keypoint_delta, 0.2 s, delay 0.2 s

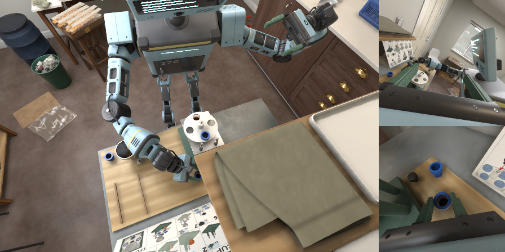R 36 853 191, 69 71 -13, -19 0 -98, 40. L 304 426 567, -88 7 -46, -46 -31 83, 110. Base. Camera 900, 0 89 46, 100 0 0

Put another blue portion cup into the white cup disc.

R493479501499500492500500504 L500500500500500500500500500
